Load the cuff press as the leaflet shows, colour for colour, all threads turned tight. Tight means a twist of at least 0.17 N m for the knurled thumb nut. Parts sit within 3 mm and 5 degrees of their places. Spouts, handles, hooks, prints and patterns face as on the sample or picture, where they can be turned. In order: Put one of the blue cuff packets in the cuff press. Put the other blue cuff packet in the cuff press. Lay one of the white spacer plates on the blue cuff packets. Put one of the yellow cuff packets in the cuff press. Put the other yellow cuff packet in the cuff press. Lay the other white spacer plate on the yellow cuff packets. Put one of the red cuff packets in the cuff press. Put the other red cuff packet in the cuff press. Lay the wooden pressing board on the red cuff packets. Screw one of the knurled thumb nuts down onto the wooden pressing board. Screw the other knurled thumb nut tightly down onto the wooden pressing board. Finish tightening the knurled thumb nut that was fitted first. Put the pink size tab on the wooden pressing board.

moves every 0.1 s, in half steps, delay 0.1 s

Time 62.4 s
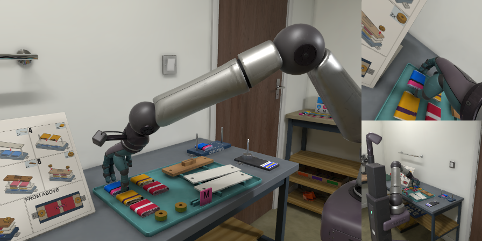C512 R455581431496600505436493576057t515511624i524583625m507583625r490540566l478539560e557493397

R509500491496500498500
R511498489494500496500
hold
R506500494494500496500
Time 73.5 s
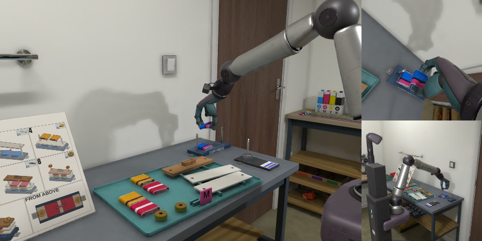C512 R528563521510599509432500573045t515517625i524577626m506577625r490541564l478539558e594475436

R539568547
R526564530
R515554517502500500500
R510540507
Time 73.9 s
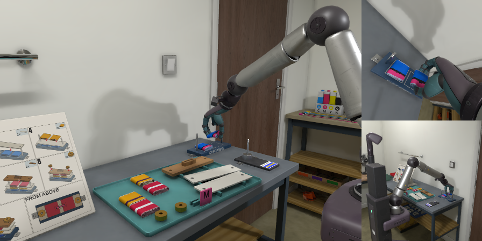C512 R534575529511599510431500572045t515517625i524577626m506577625r490541564l478539558e593478444

R504526502
R502514500
hold
hold
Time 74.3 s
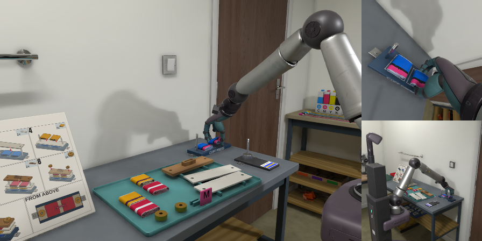C512 R535580530511599511431500572045t515517625i524577626m506577625r490541564l478539558e592479445

hold
hold
R500500500
hold
hold
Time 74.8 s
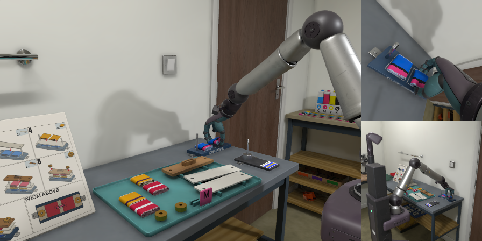C512 R534580530511599511431500572045t515517625i524577626m506577625r490541564l478539558e592479445

R502500498
hold
hold
R502500500498498500500m500501500
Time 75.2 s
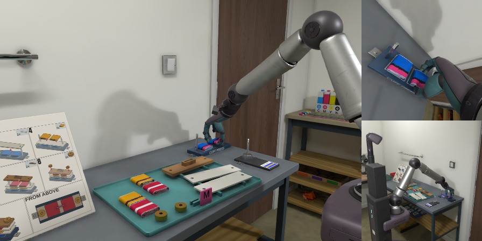C512 R534580530511599511431500573045t515517625i524577626m506577625r490541564l478539558e592479445

Rt500499500i500501500m500502500r500500501l501500501
Rt500496500i500504500m500504500
R502500498500500500500t500494500i500505500m500505500r500500502
Ri500506500l500500501
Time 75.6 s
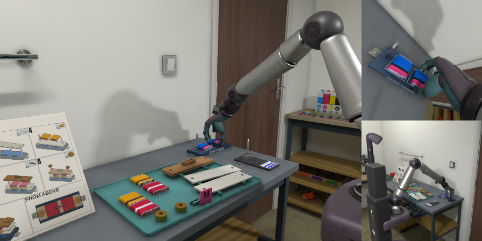C512 R535580530511599510430500572049t515515625i523578625m506580625r490541565l479539559e592480446

Ri500505500
R500500500i501504500m500501500
hold
hold
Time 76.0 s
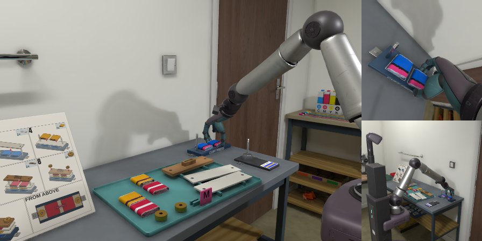C512 R535580529511599510431500572057t515511625i524583625m506583625r490541566l479539560e592480446

Ri499500500
Ri500499500
hold
Ri500499500
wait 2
R502500500t500505500i500495500m500495500
hold
Ri500499500
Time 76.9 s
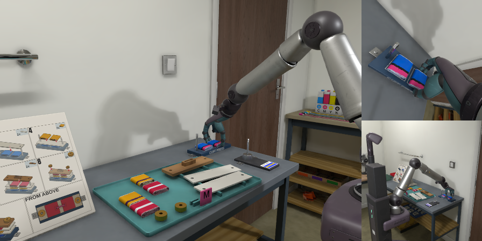C512 R534580530511599510431500572054t515513625i524583625m506581625r490541566l479539560e592480446

Rt500499500m500501500r500500499l500500499
R502496498
R502490498r500500498
R500488498500498500500
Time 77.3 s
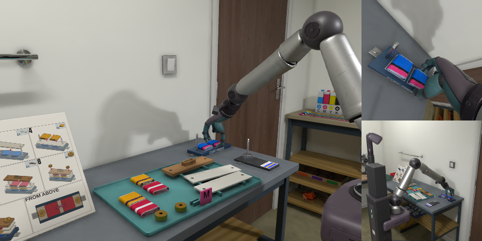C512 R534580530511599510431500572054t515512625i524583625m506581626r490541565l478539559e592479446

R498492500t500501500i500498500m500499500
R498500500
R498508500500498500500t500503500i500496500m500497500r500500502l500500501
Rt500501500i500499500m500499500r500500501
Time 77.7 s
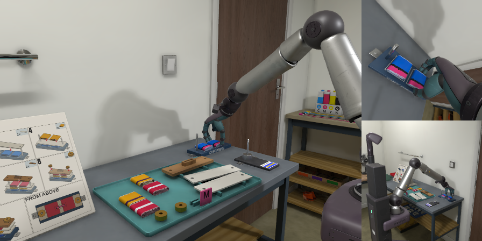C512 R534579530511599510430500571053t515513625i524581625m506580626r490541564l478539559e593480446

Rt500501500m500499500l501500500
Rt500501500r500500499
R502498500l500500499
Rt500501500r500500501l499500500
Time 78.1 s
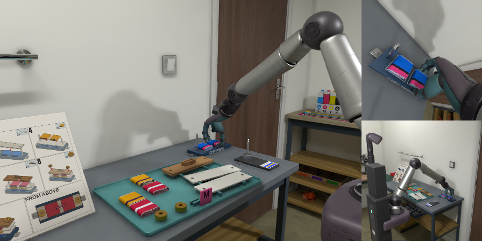C512 R534580530511599511429500571051t515514625i524580625m506579626r490541565l479539559e593480446

Rt500498500i500501500m500502500r500500501
Rt500497500i500503500m500503500l500500501
hold
Rm500503500
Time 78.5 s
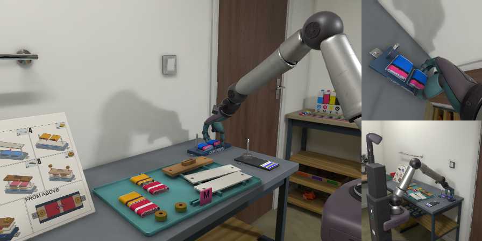C512 R534580530511599510429500571055t515512625i524582625m506581626r490541566l478539559e593480446

hold
R500500498l501500500
hold
hold
hold
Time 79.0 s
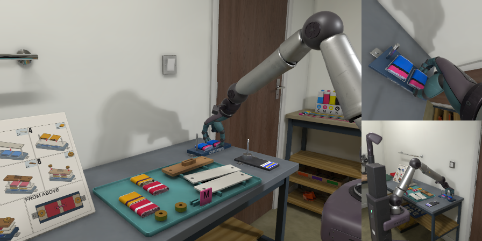C512 R534580529511599511429500571057t515511625i524583625m506583626r490541566l479539560e593480446

hold
R502480498t500498500i500502500m500501500
R498458494
R491432479500502502500i500501500
R481420461498506502500m500501500
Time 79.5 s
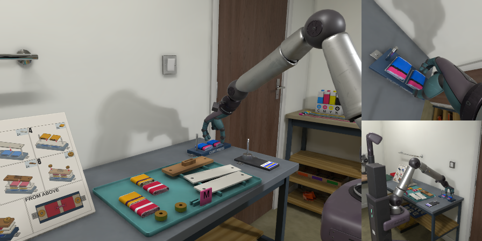C512 R533574528511599510430500571060t515509625i524585625m506584626r490541566l479539560e594478443

R468422436496508504500
R460432415494512506500
R459446401493514508500
R461456395493516508500
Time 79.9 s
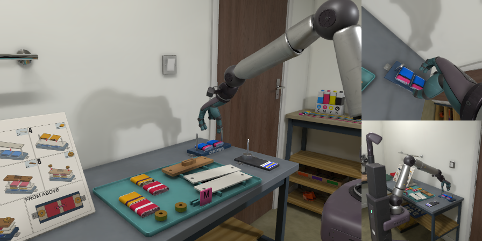C512 R527562515508599507435500576060t515509625i524584625m506585625r490541566l479539560e595473431

R464464389493514508500
R468472385496514506500
R474478384496512506500
R482486382496510504500
